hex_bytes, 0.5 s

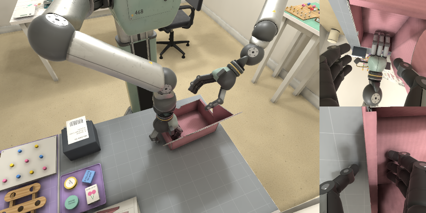R 10 666 390, 2 100 1, 89 -2 45, 52, tips 0 -35 145, 23 35 146, 0 35 146, -23 34 146. L 151 537 489, -71 64 -29, 45 10 -89, 79, tips 0 49 145, 23 -48 147, 0 -48 146, -23 -48 146. Base. Camera 686, -2 77 64, 100 2 0

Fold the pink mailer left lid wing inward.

7F580C4528008008008B68007EA8038007DE7EF8007DE7EF8007C57F09EA69454280F7E07327CB8007858028008747FA8008798008008747FA806802803
